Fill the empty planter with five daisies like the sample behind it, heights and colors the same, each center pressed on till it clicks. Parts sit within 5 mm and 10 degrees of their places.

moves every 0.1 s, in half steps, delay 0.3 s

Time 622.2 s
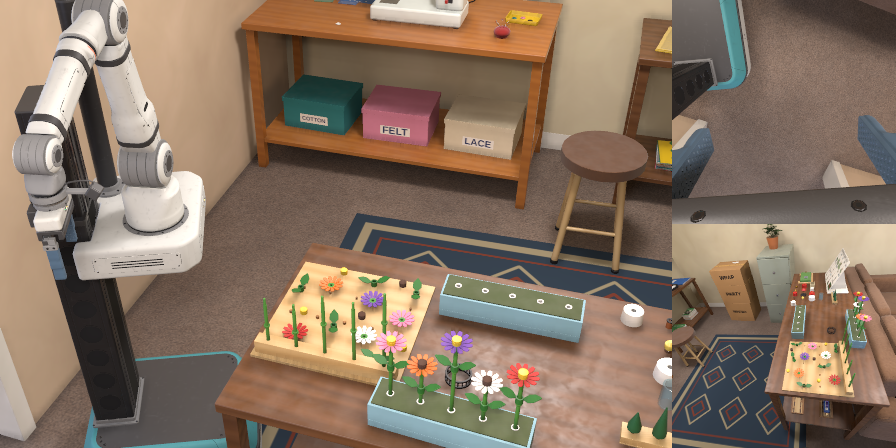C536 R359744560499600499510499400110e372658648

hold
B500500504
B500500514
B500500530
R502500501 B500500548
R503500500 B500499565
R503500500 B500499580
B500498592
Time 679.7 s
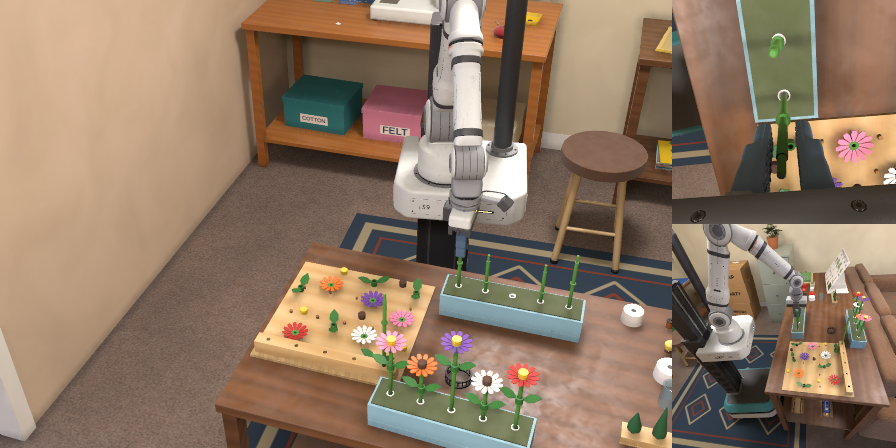C536 R559782608500600500467500406017e561663677

R500480500
R500458500
R499430502
R493418502500500500511
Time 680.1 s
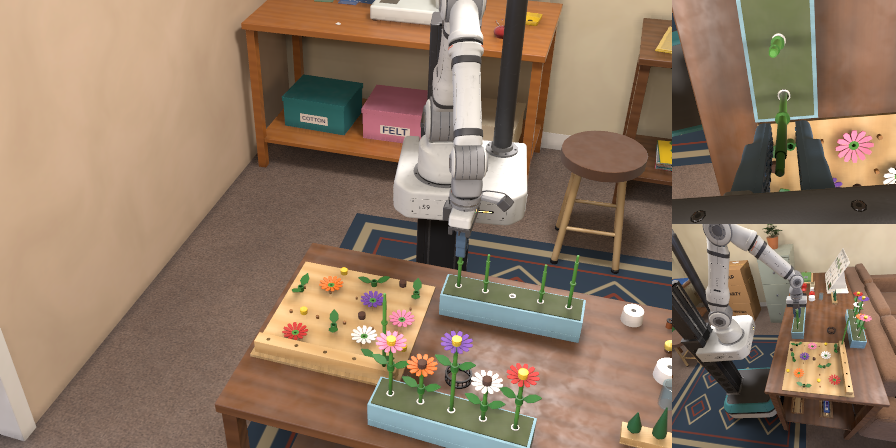C536 R559782608500600500467500406017e561663678

R471432511500498500500
R449460521500494500500
R424498530500492500500
R412526536500490500500
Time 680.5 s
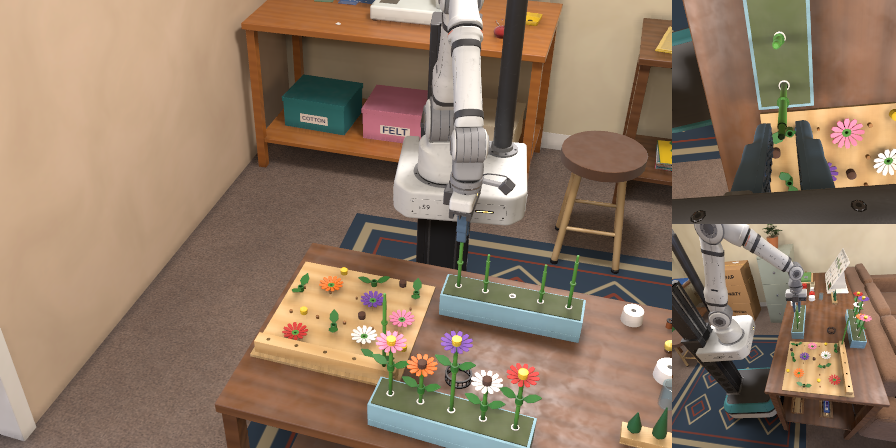C536 R558768608500600500467500406017e561660687

R409544536500488500500
R412550536500488500500
R413556534500488503500
R416560534500488503500
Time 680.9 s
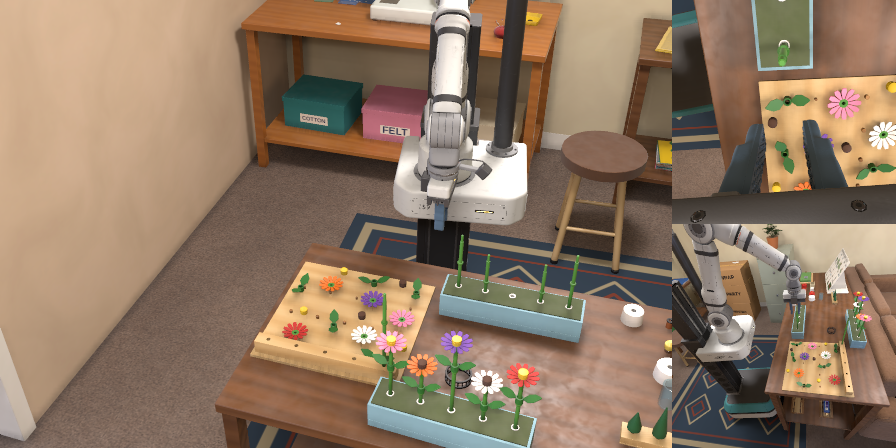C536 R542768615501600500473500404028e557659690

R422568533500488500500
R428574531500488500500
R438584525499488502500
R450592520500488503500
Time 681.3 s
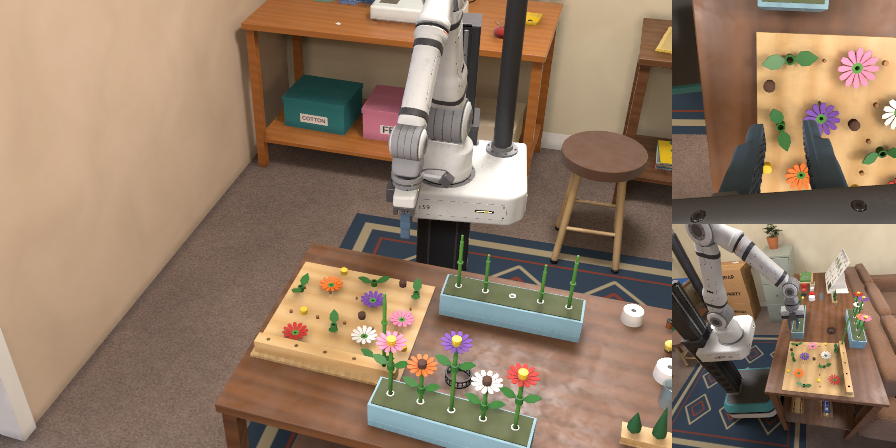C536 R525780622500600500482500402028e550661685

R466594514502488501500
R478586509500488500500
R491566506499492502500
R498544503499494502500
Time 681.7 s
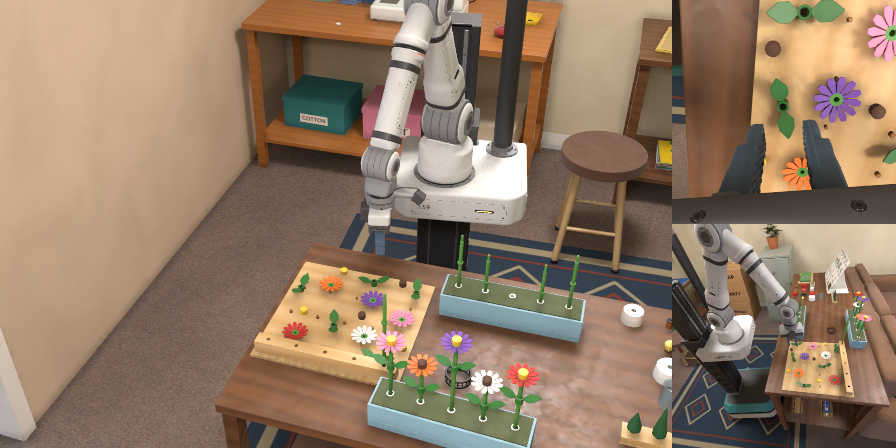C536 R513798627500600500490500400028e539667674

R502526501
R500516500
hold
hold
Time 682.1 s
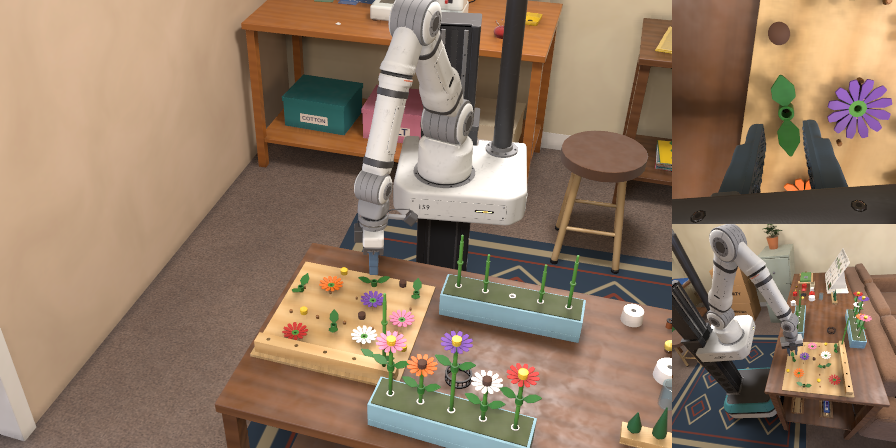C536 R511810628500600500496500400028e534672667

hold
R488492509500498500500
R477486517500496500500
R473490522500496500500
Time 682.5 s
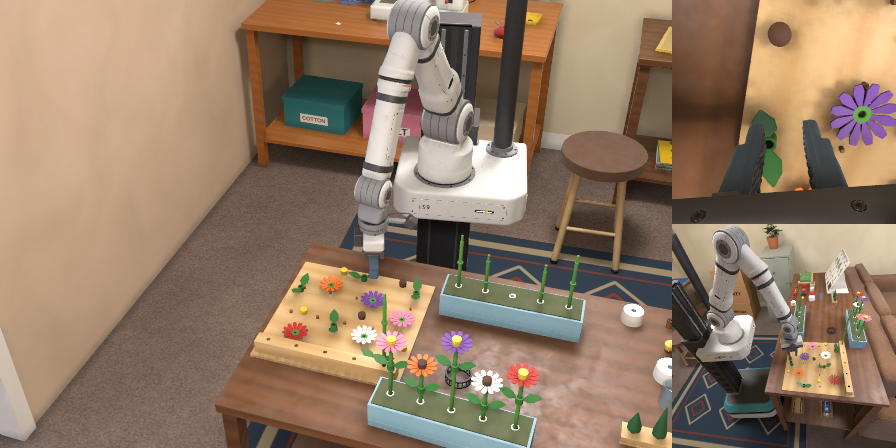C536 R511812628500600500496500400028e534673667

R478502519
R487510510500498500500
R494512505
R499508502
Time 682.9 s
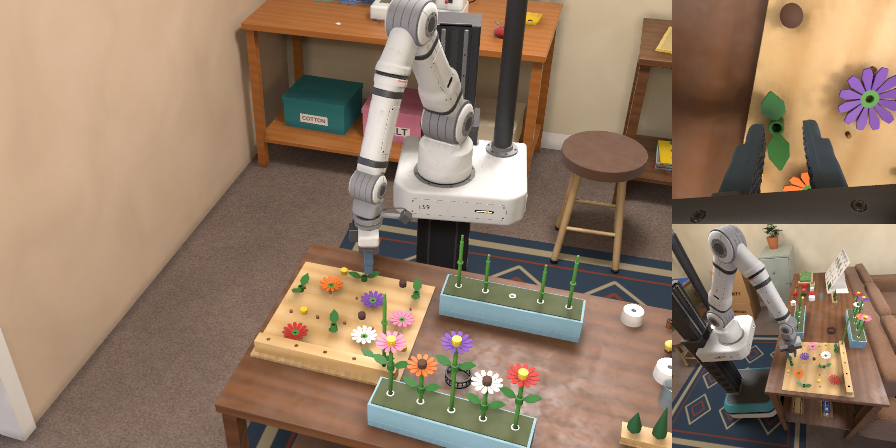C536 R506810632500600500499500400028e532672670

hold
hold
hold
R500514500
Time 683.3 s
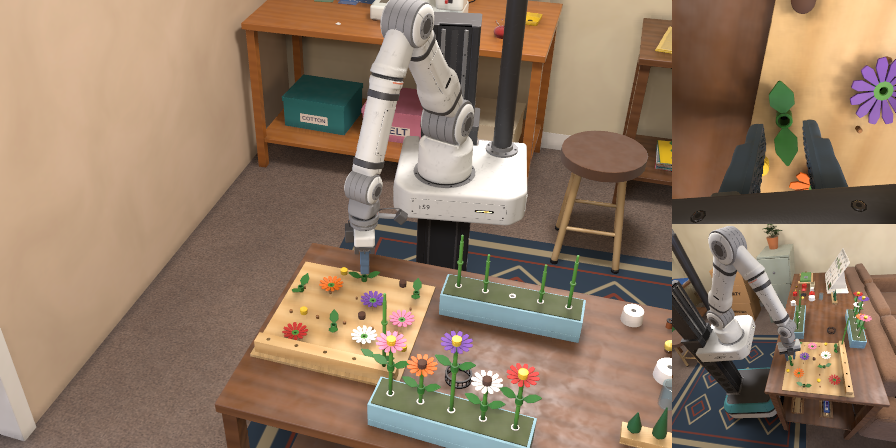C536 R505812632500600500499500400028e531672669

R500528500
R500538500
R500538500
R502528501
R500516500
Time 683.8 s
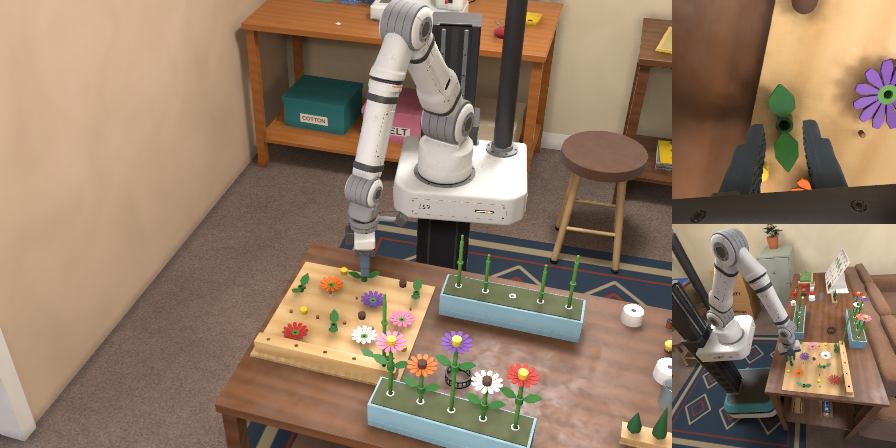C536 R505817632500600500499500400028e529675666

R500506500
hold
hold
R500500500500500500483
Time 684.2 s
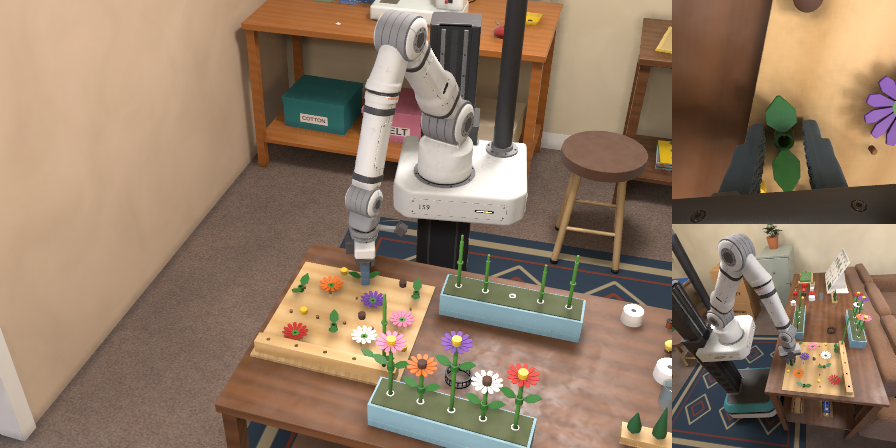C536 R505821632500600500499500400028e527678663

hold
hold
hold
hold
hold
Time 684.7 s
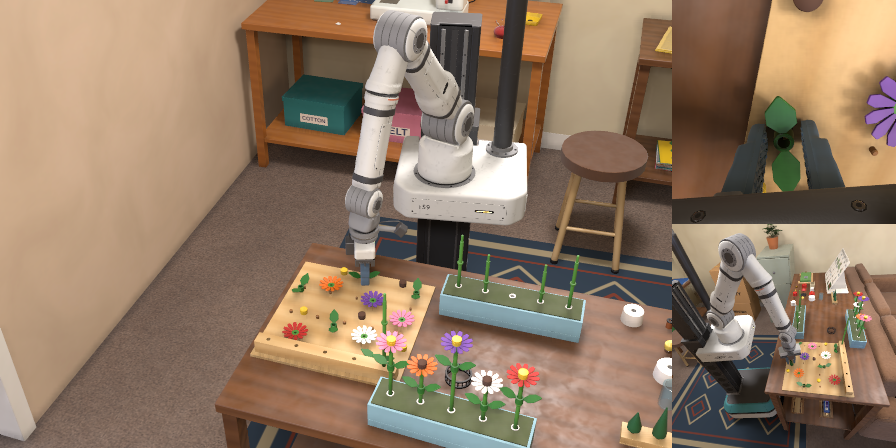C536 R505821632500600500499500400016e527678663

R500502500500500500495
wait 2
R502478501
R506454499
R525426497500502500500
R550416493500504500500
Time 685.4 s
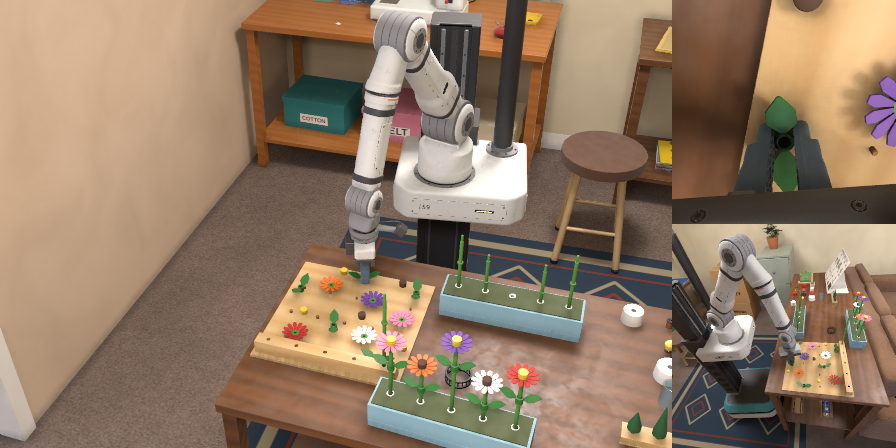C536 R505820632500600500499500400014e528677664

R576422490500506500500
R594436489500508500500
R602450485501508498500
R606456483501508498500
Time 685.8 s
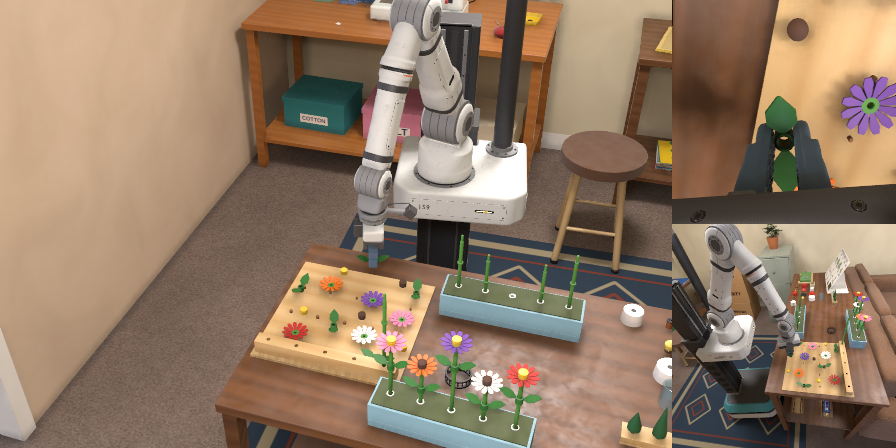C536 R515804631499600500497500400014e540667674

R607460481501508498500
R609462480501510498500
R609462475501510498500
R607462471498508499500
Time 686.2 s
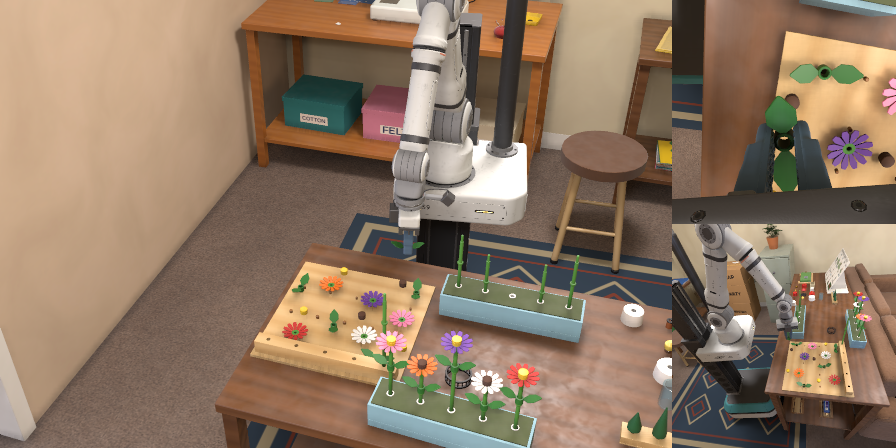C536 R536794627499600500491500400014e553662682

R606462467498508499500
R604462463501508498500
R603462458501508498500
R602462455501508498500
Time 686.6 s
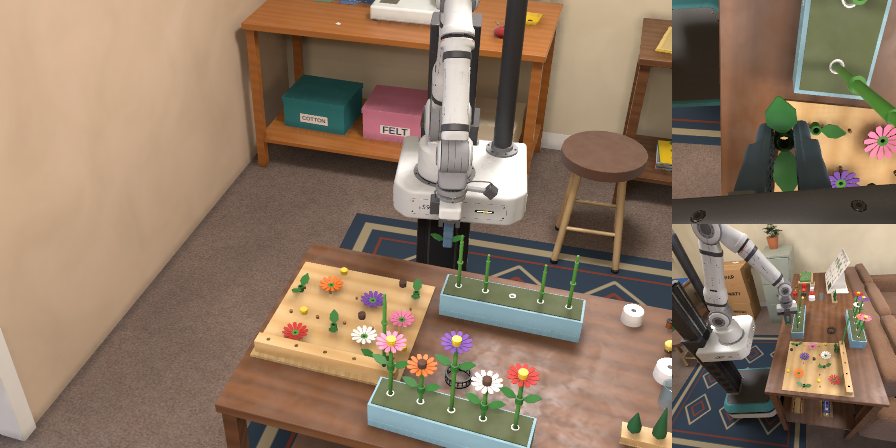C536 R558786622499600500484499401014e561660686

R600462451498510499500
R599462447498510499500
R597464446500508500500
R593468448501508498500
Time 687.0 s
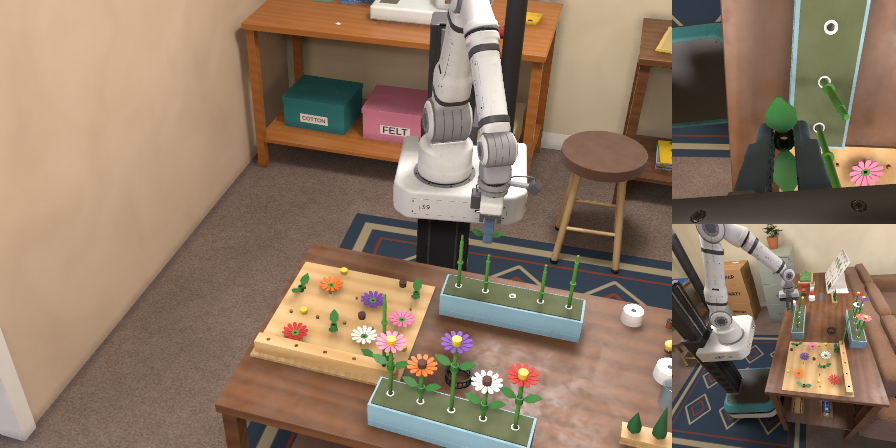C536 R579777613499600500478500402014e568661684

R580476455500508497500
R562486465498508499500
R541500476500508500500
R527508485500506500500
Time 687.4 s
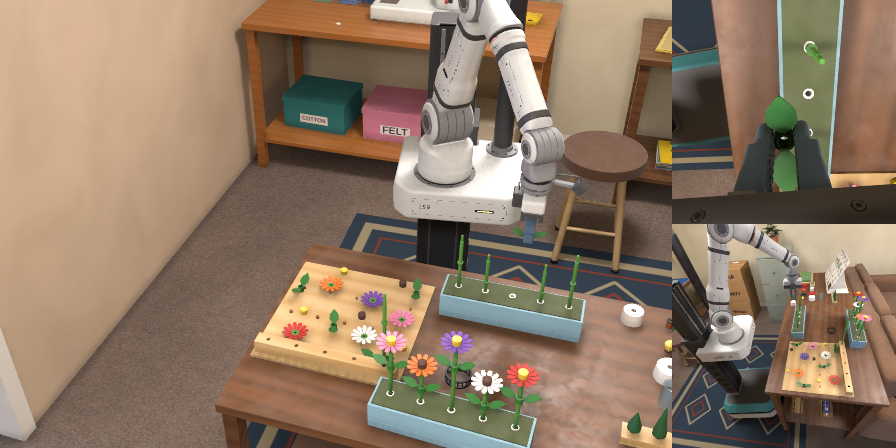C536 R598771602500600500472500404014e574664677

R513512493
R505510496
hold
hold
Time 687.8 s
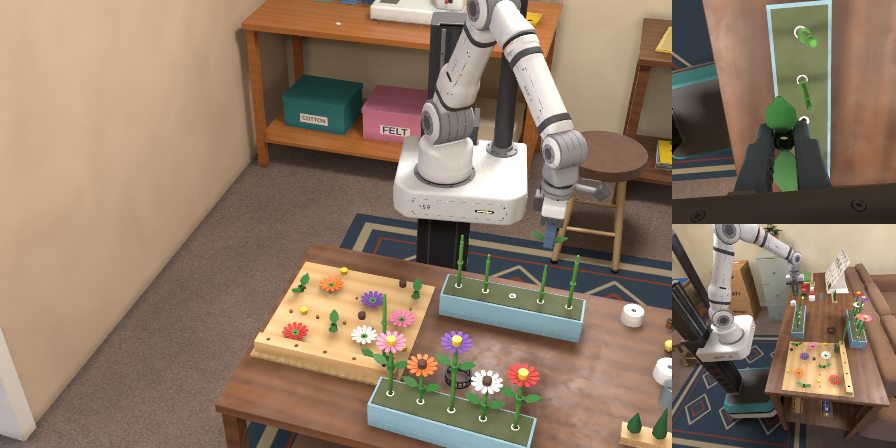C536 R605771598499600500469500405014e577666673

R499500502
hold
R498502499
R495508486
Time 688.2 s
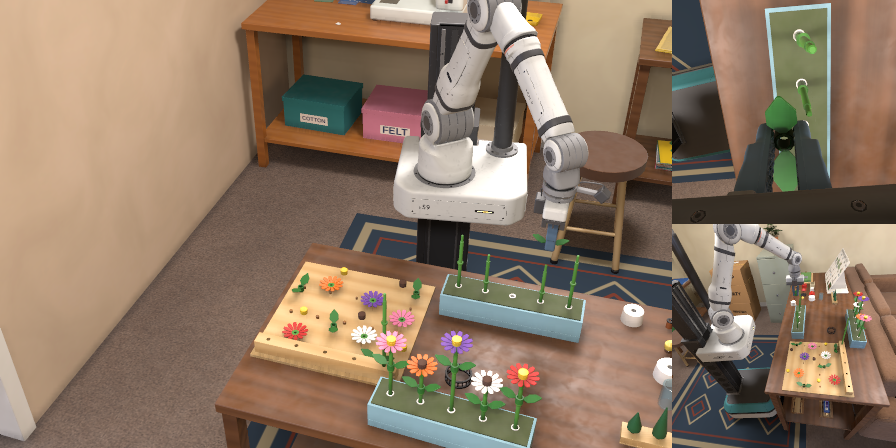C536 R605772598500600500469500405014e578666673

R494516475
R493526472
R493534480
R496534489
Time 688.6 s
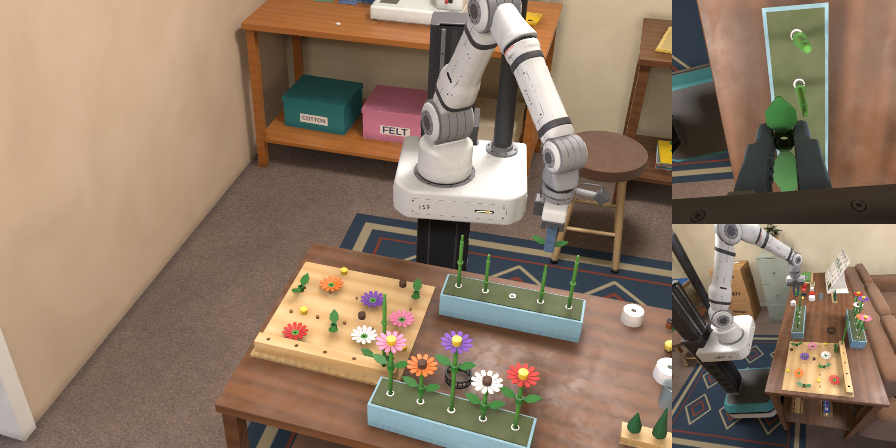C536 R604774596500600500468500405014e578668670

R498530496
R500528500
R500528500
R500526500
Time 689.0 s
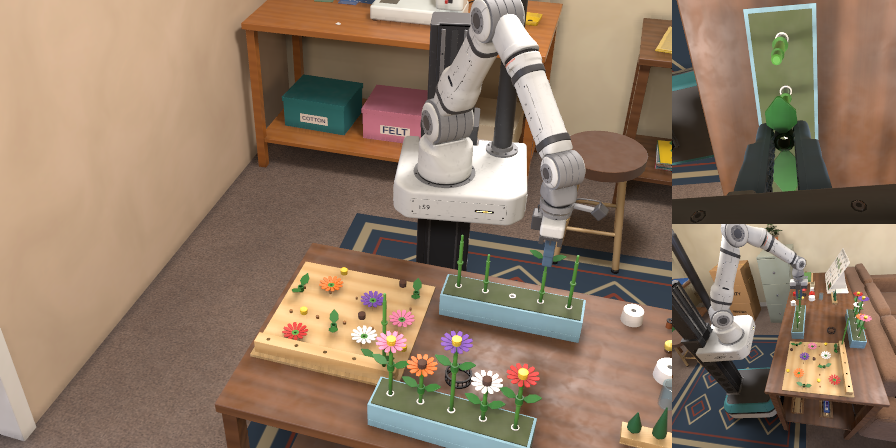C536 R603780593500600500469500405014e579670666

R500518500
R499508502
hold
R500500500
